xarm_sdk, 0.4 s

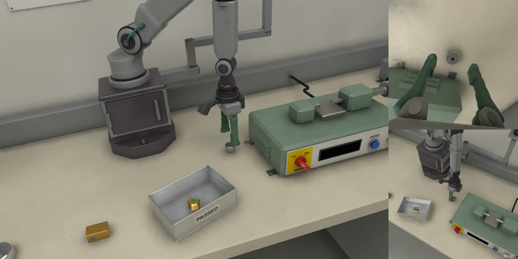R 184 253 921, 0 0 -100, -100 0 0, 68. Camera 920 -3 1427, -84 17 -52, 26 96 -10
arm.set_servo_cartesian([184.4, 252.9, 921.0, -179.8, 0.1, -90.1])
arm.set_gripper_position(579)

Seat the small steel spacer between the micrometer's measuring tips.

arm.set_servo_cartesian([185.5, 253.4, 892.2, -179.9, 0.1, -90.1])
arm.set_gripper_position(490)
